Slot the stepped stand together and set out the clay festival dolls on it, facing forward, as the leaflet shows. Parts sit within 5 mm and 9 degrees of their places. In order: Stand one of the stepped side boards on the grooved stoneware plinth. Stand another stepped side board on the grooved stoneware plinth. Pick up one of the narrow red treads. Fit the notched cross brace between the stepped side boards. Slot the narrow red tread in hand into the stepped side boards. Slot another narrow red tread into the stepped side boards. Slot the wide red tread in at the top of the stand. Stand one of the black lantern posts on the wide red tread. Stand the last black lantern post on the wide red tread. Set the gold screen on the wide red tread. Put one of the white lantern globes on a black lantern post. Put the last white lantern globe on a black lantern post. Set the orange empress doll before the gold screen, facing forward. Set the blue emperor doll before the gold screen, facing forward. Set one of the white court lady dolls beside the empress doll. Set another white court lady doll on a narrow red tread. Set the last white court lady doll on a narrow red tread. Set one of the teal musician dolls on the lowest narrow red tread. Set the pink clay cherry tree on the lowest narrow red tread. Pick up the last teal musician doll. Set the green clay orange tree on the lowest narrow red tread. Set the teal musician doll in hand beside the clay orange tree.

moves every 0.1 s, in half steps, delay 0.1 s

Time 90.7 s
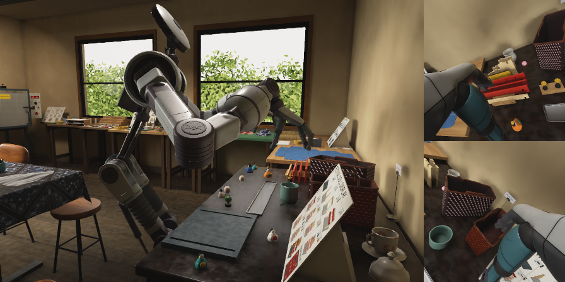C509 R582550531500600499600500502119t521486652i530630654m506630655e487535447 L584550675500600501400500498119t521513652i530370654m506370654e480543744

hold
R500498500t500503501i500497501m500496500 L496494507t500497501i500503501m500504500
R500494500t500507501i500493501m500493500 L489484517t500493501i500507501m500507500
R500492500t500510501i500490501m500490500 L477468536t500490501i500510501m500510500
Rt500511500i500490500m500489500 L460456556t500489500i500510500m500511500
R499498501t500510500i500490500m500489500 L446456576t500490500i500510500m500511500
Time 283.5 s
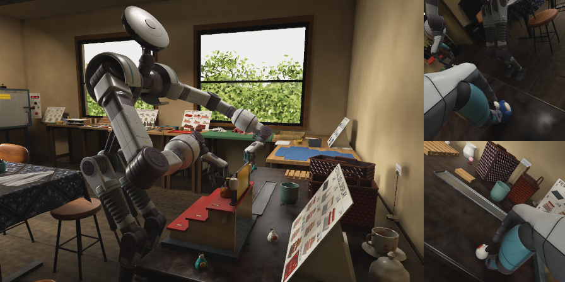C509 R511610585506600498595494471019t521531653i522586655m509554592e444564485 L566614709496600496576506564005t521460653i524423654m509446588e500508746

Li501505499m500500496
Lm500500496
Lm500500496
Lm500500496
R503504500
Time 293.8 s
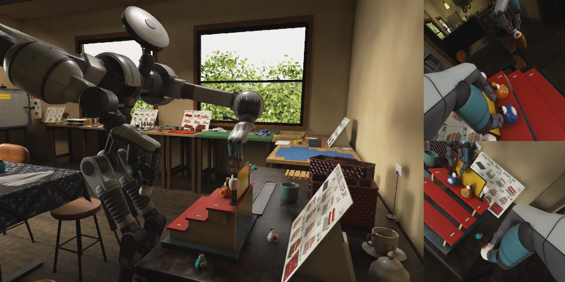C509 R455559445501600499600499500001t522543653i524572655m509556578e327457456 L525559501498600494525506597019t521469653i522415655m509446592e543504641

R562488548501436499500 L562436560500474500500e513458573
R566500553503434497500t500507498 L563454575500472500500e508468586
R566514553503434497500 L564472589500472500500e504474596
R564520551501434499500 L562478594500472500500
R562530551501434499500 L558488598501474501500
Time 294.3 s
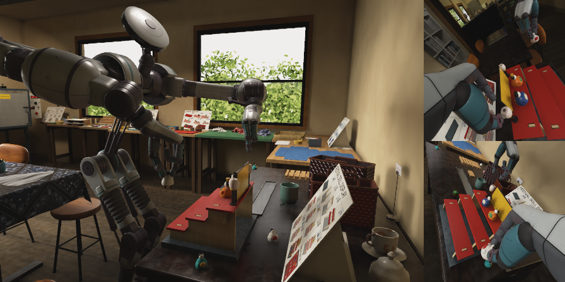C509 R469559457503600501587497550001t521543653i524572655m509556578e342476445 L540548519500600493503507600019t521469653i522415655m509446592e544496664

R562534548503434500500 L555494598501474501500
R559540546503434500500 L555500598501474501500e485490599
R557546544503434500500 L555502598500472500500e480488598
R554554542501436501500 L555502601500472500500e476492594
R550558540500436500500 L551508602501474501500e472498592
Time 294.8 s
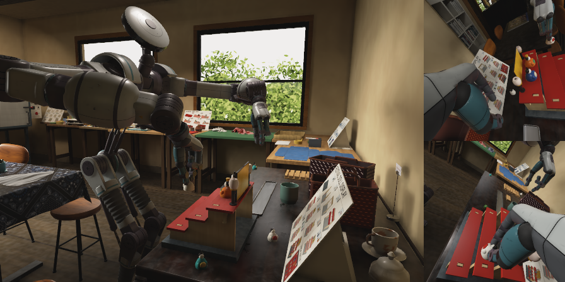C509 R486571470503600505538494592001t521543653i524572655m509556578e369498438 L555547548502600493476507597019t521469653i522415655m509446592e539494690

R544558535500438500500 L551508602501474501500e469500590
R536556529501444501500 L550510601501474499500e467498583
R526544519500458503500 L550512601501474499500e465498583
R516528512499472501500e554522505 L550512601500474500500e462498580
R509514506497486500500 L548514602500472500500e459500574
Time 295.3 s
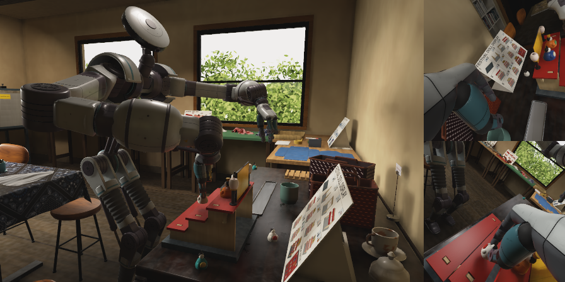C509 R494583477500600507498493600001t521543653i524572655m509556578e391511438 L567549572503600494456507589019t521469653i522415655m509446592e530494712

R503504503 L547514601500472500500e459498569
R499502501499500501500 L546516603500474500500
L546518603503474500500
L547518601503472500500
L545520600500472500500e457496553
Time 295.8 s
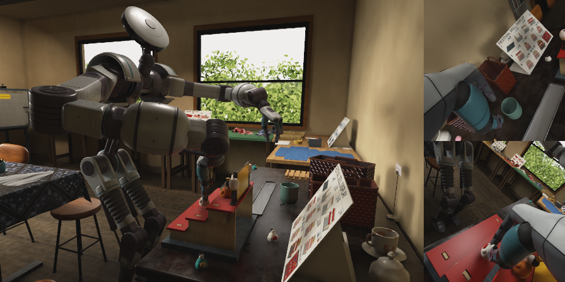C509 R494584478500600506494494600001t521543653i524572655m509556578e393512439 L578553599504600495435506576019t521469653i522415655m509446592e518494730

L546522603500472500500e456492554
L546520603501474499500
L543522603501474499500
L544520601501472499500
L546524603500472500500
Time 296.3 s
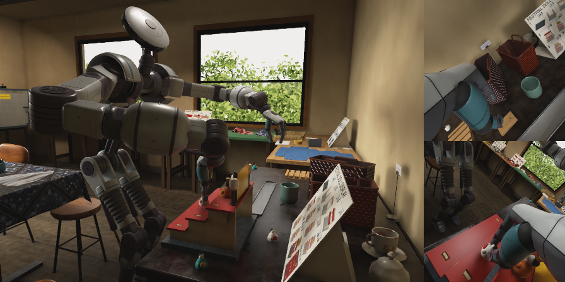C509 R494584477500600506494494600001t521543653i524572655m509556578e393512438 L590558626505600496419507558019t521469653i522415655m509446592e507494742

L543526603500474500500
L543524603500474500500e467494529
Rt502507499 L541524601501472499500e471492525
L543524603501472499500e473494522
L540530603501474501500e475498520
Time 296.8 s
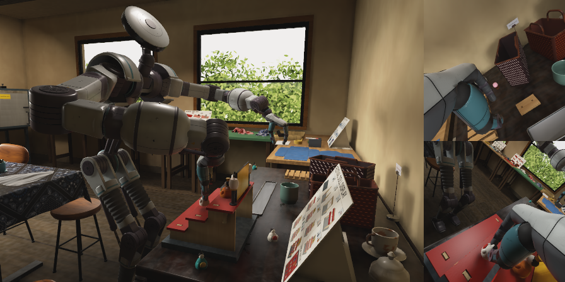C509 R494584477500600506494494600001t521543653i524572655m509556578e393511439 L600565652506600497407506536019t521469653i522415655m509446592e498493749

L541526604501474499500e478498517
L540526603501472499500
L538530601501472499500
L538530601501472499500
L538528601501472499500
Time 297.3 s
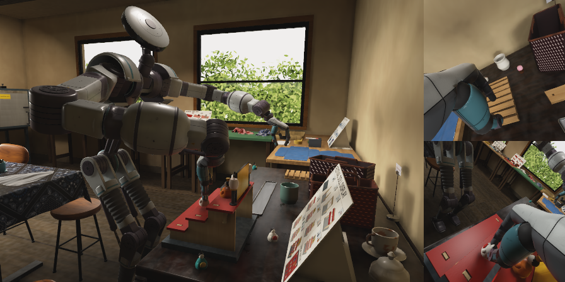C509 R494584477500600506494494600001t522543653i524572655m509556578e393511439 L610572680506600499401506512019t521469653i522415655m509446592e493493753

L537530603500474500500
L537530603500474500500
L536532604501472499500
L534532603501472499500e501500499
L533532604501472499500e507500496
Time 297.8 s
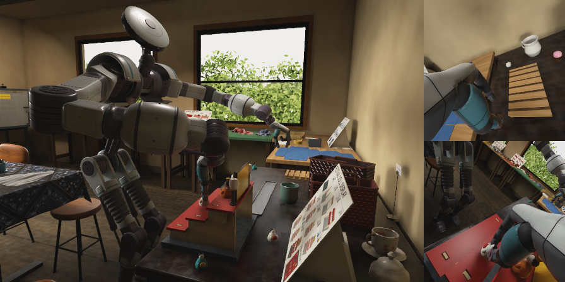C509 R494584477500600506494494600001t522543653i524572655m509556578e393511439 L620580707506600500401506488019t521469653i522415655m509446592e492494753

L533532601501474499500
L530534601503474500500
L529536603503472500500
L527536604501472499500
L521538601501474499500
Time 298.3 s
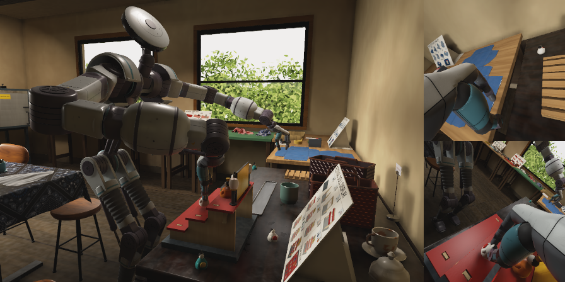C509 R494584477500600506494494600001t522543653i524572655m509556578e393512438 L628590737505600502408505462019t521469653i522415655m509446592e495497751

L517538594501476499500
L513532573501480499500e518510484
L508520549501486499500
L505508524
hold
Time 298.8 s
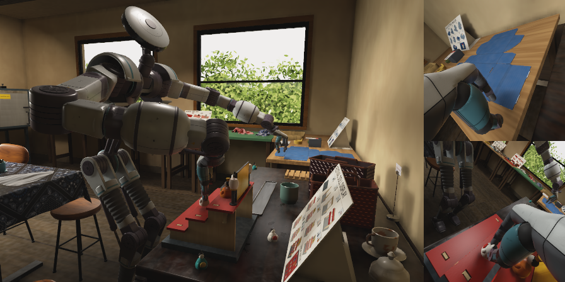C509 R494584478500600506494494600001t522543653i524572655m509556578e393511439 L630596754505600502414506449019t521469653i522415655m509446592e499500748

hold
hold
R499504499497502500500
R499508499496506499500
R499512499494506497500
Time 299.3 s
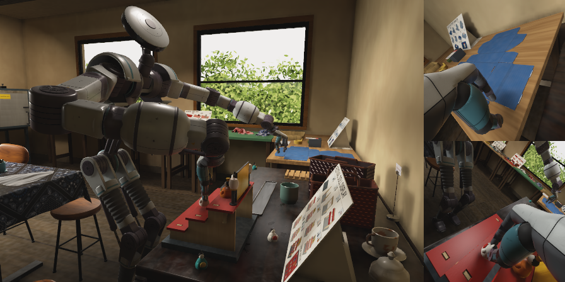C509 R494584477500600505495495600001t522543653i524572655m509556578e392511438 L630596754505600503414506449019t521469653i522415655m509446592e499500748

R499512499494506497500 L500500500500498500500
R500512500
R500508500t502505499i501495499
R500506500t500502500i500498500 L500500500
Rt500499500i500501500
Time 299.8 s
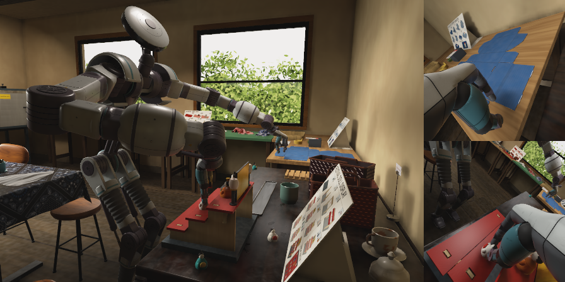C509 R494587477501600502498498600002t522543654i524573655m509556578e391511438 L630596754505600503415506448019t521469653i522415655m509446592e499500748

R500500500
Rt500499500
Rt500499500i500501500
Rt500497500i499503500
Rt500495500i499507500m500498503
Ri499505500m500499505
Rm500499510
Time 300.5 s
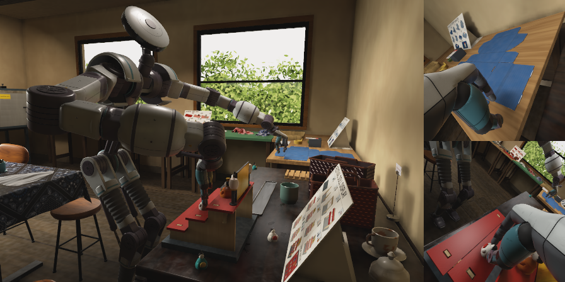C509 R494587477501600502498498600009t521538654i523578655m509555580e391512438 L630596754505600503415506448019t521469653i522415655m509446592e499500748

hold
Rm500500504
Rm499500503
Rm499500503
hold
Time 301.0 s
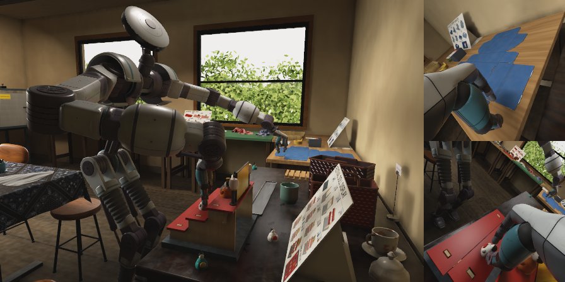C509 R494587477501600502498498600011t521536654i523580655m508554590e391512438 L630596754505600503415506448019t521469653i522415655m509446592e499500748

Rm500500503
hold
R500498500
R500486500t500497500i500503500
R500470497499502501500t500500499i500501500
R497446483499510501500t500497500i500503500
R494428466500518500500t500496500i499504500
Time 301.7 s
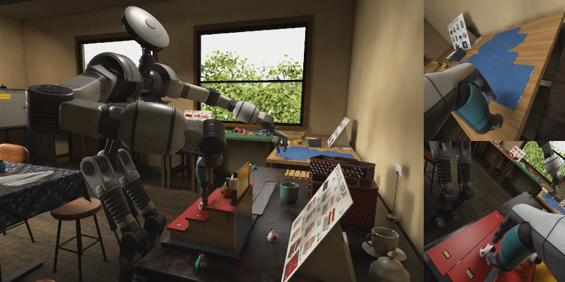C509 R494581476501600501501499600013t521535653i523582655m508554593e390509438 L630597754505600503415506448019t521469653i522415655m509446592e499500748

R491422446500526500500
R489430431500530500500
R486440417500532500500
R484450410500532500500
R484464404499532501500
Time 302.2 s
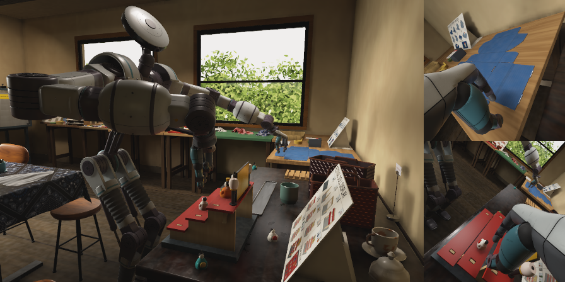C509 R491565460501600501524499597019t521531654i522585655m508554593e378500437 L630596754505600503415506448019t521469653i522415655m509446592e499500748

R486476400499532501500e466472501
R484494398500532500500
R484512398500532500500
R484534413499530501500
R487548427499528501500
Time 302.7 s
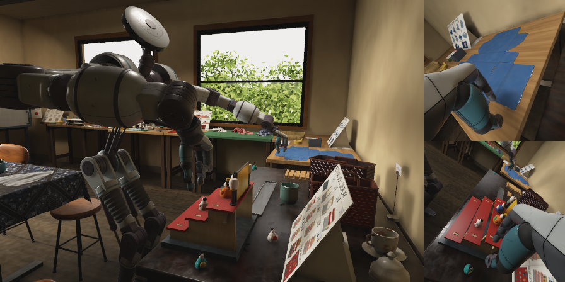C509 R487564432500600501553499585019t521531654i522585655m508554593e372496437 L630596754505600503415506448019t521469653i522415655m509446592e499500748

R492544451497522500500
R497530472497514500500
R498514490
hold
hold
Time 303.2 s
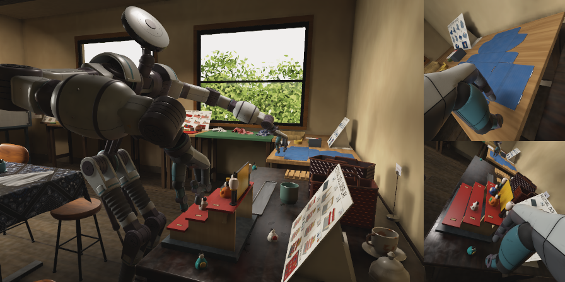C509 R486570424500600500562500578019t521531654i522585655m508554593e370497437 L630596754505600503415506448019t521469653i522415655m509446592e499500748

hold
hold
B501503496
B503508489
B505515481
B508521474
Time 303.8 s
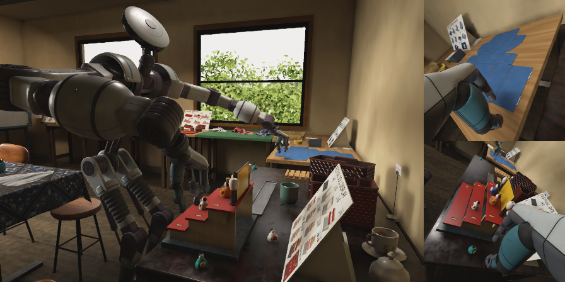C509 R483571424500600500564500577019t521531654i522585655m508554593e367497440 L634596751506600503414506450019t521469653i522415655m509446592e504500747

B510526468
B512530463
B513533459
B513535455
B514536454
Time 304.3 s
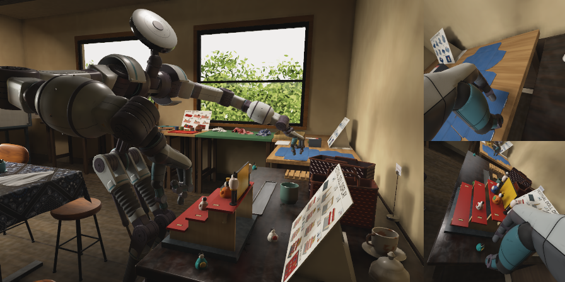C509 R470570426500600500573500568019t521531654i522585655m508554593e356497458 L661596730506600502408506461019t521469653i522415655m509446592e534500743

B514536454
B514535456
B512532459
B511529464
B509525469
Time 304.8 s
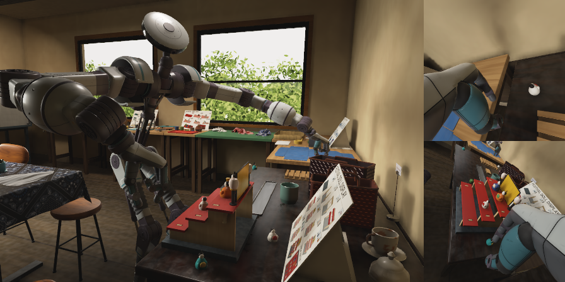C509 R452570430500600500584500555019t521531654i522585655m508554593e346497478 L692597698506600501403506477019t521469653i522415655m509446592e565500733

B507520475
B505513483
B503507491
hold
hold
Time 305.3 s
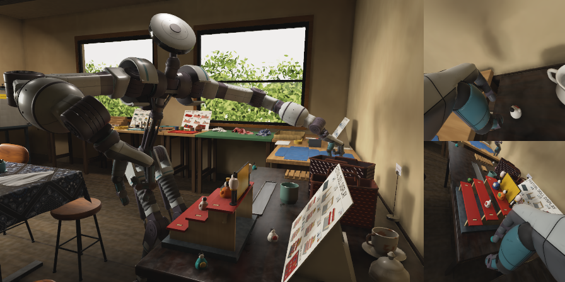C509 R447570432500600500586500550019t521531654i522585655m508554593e343497486 L701597686506600501402506482019t521469653i522415655m509446592e576500728

hold
hold
hold
hold
hold
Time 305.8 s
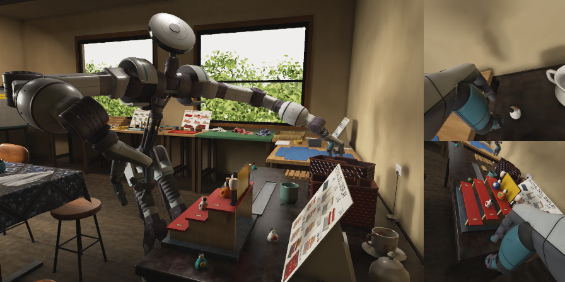C509 R446570432500600500586500550019t521531654i522585655m508554593e343497486 L701596686506600501402506482019t521469653i522415655m509446592e576500728

hold
L506514494
L513530490
L521552484
L525564483t500499500i500501500
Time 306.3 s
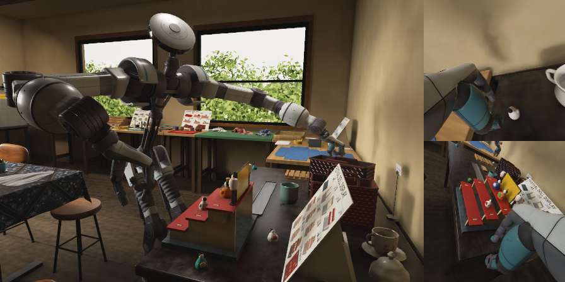C509 R446570432500600500586500550019t521531654i522585655m508554593e343497486 L703600685506600501402506482019t521469653i522415655m509446592e578503723

L520564486t500496500i500504500
L510554493501500499500
L501544499i500504500
L500536500
L500520500t501496499i501505499m500500497
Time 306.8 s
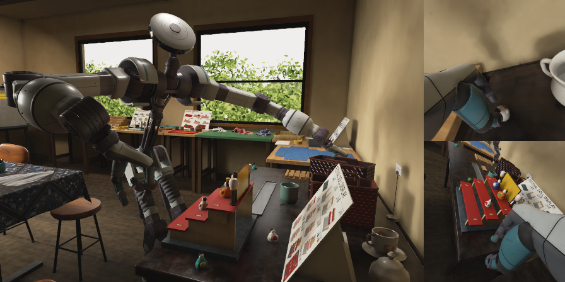C509 R446570432500600500586500550019t521531654i522585655m508554593e343497486 L706615683506600501402506483013t521466653i523419655m509446592e581511714

Lt500499500i500501500m500500501
Li500501500m500500501
Lt500498500i500503499m500500498
L499502501t500500501i500501501m499500501
Lt500497501i500502501
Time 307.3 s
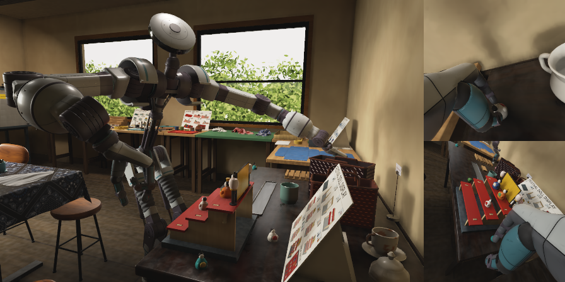C509 R446570432500600500586500550019t521531654i522585655m508554593e343497486 L706616682506600501402506483009t522463653i524423654m509446591e581512714

Lt500497501
Lt500496499i500504499m500499500
Lt500498500i500501500m500499500
Lt500498500i501503500
Lt500496500i501504500
Lt500495500i501506500
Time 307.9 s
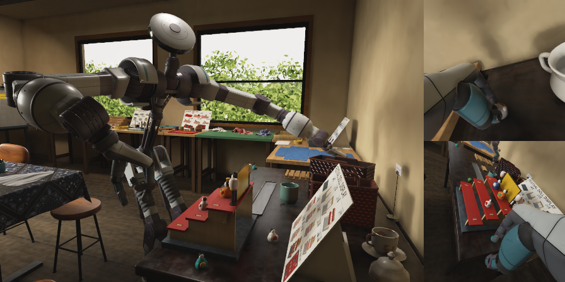C509 R446570432500600500586500550019t521531654i522585655m508554593e343497486 L706616683506600501402506483003t522459653i524426655m508445593e581512714

Lt500499500i500502500
Lt500496498i500505498m500500498
Lt500493497i501507497m500501496
hold
Lt501492498i501507498m501500496
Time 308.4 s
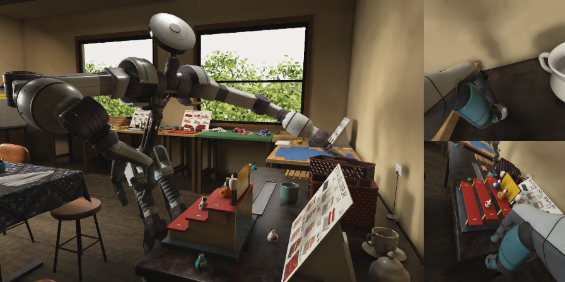C509 R446570432500600500586500550019t521531654i522585655m508554593e343497486 L706617683506600501402506483001t521458653i524428655m508446590e581512714

Lm501500496
L500500500m500500496
Lm500500496
L500498500
L496488499500502500500m500500496
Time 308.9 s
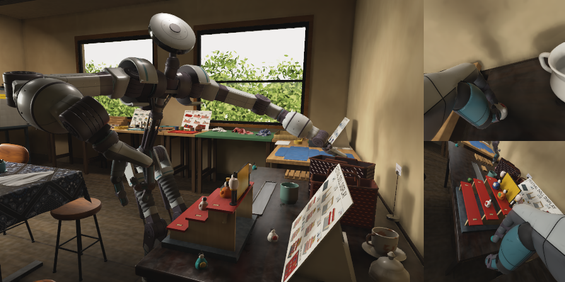C509 R446570432500600500586500550019t521531654i522585655m508554593e343497486 L706617683506600501402506483001t520458653i524428655m509446584e581512714

L486474497500506500500
L463456492500514500500t503493498m500500496e485458555
L439444485500522500500e472442578
L420440473499528501500m500499498
L410444460499530501500
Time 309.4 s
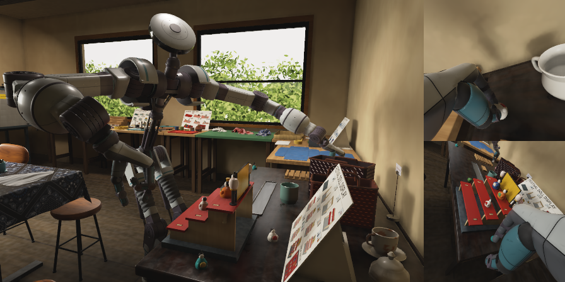C509 R446570432500600500586500550019t521531654i522585655m508554593e343497486 L695605679507600501400507497001t521458653i524428655m509445579e576502729

L407452449499532501500
L407458444500532503500
L406464439499532504500
L406466436499532504500
L406468436499532501500
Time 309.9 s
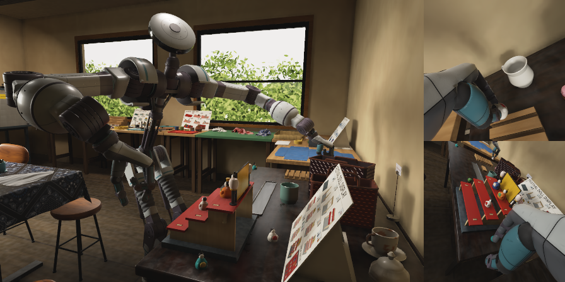C509 R446570432500600500586500550019t521531654i522585655m508554593e343497486 L671595664507600499403507524002t521458653i524428655m509445579e567494743

L408470434499532501500
L410472432499532504500
L408474431499532504500
L408476431500532503500
L410476429499532501500
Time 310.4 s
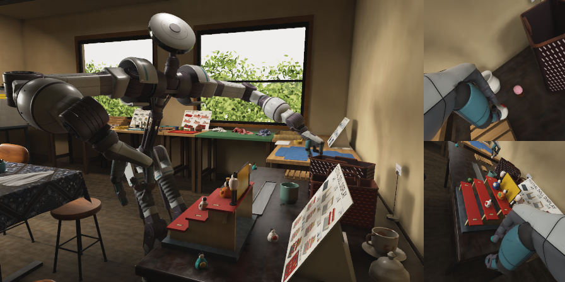C509 R446570432500600500586500550019t521531654i522585655m508554593e343497486 L650588648506600498413506548002t521458653i524428655m509445579e563490748

L410476429499530501500
L408478428500530503500
L410480427500532503500
L411482425499532501500
L411482425499532501500
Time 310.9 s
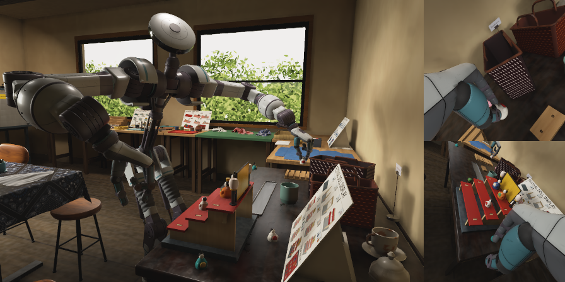C509 R446570432500600500586500550019t521531654i522585655m508554593e343497486 L627582629505600496429506570002t521458653i524428655m509445579e563490748

L411480425499532501500e518504478
L411482425500532503500
L411482422500532503500
L410486424500532503500
L412486424499532501500
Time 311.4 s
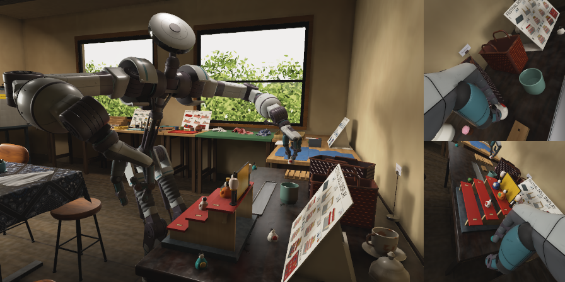C509 R446570432500600500586500550019t521531654i522585655m508554593e343497486 L602577607503600495454506588002t521458653i524428655m509445579e568493741

L412486424499532501500e532512453
L415486424500530500500
L415486424500530500500
L412488424500530503500
L414488422499532501500
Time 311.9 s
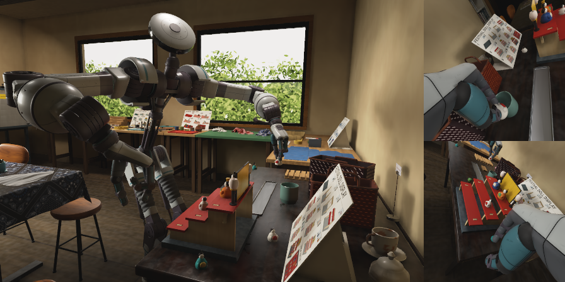C509 R446570432500600500586500550019t521531654i522585655m508554593e343497486 L581574589502600494477506597002t521458653i524428655m509445579e577497727

L415488421500532500500e538514420
L415490421500530500500e538510415
L415490421499530501500
L414494422500532503500
L415492421500532500500
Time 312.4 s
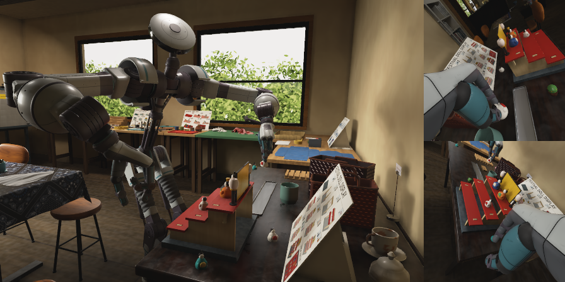C509 R446570432500600500586500550019t521531654i522585655m508554593e343497486 L557572566500600494508506600002t521458653i524428655m509445579e587502705

L417494419500530500500e525512394
L417494419500530500500e519510388
L417496419499530501500e514510385
L418496418499530501500e508510382
L418498418499530501500e502510380
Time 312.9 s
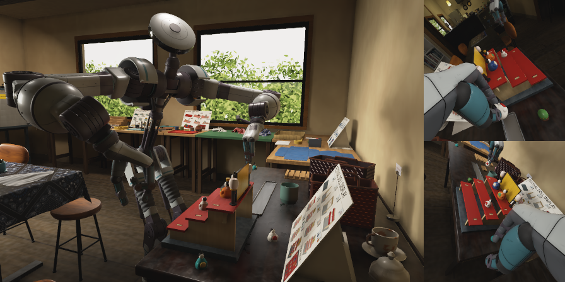C509 R446571432500600500586500550019t521531654i522585655m508554593e343497486 L536571545498600495535506594002t521458653i524428655m509445579e592505675

L419500416500532500500e495510378
L419504416500532500500e488512377
L421504415499530501500e481512379
L421508415499530501500e474514380
L425510414500530500500e465516378
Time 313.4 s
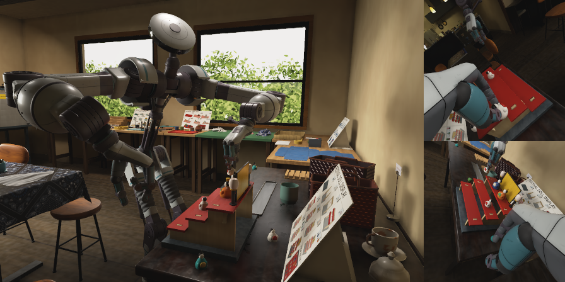C509 R446571432500600500586500550019t521531654i522585655m508554593e343497486 L516572522496600496560506580002t521458653i524428655m509445579e589507642

L428516411499530499500e458520382
L433526411497530500500e451528386
L450538413499530501500e447536399
L468550421500530500500e445542413
L484544442497522500500e457534438
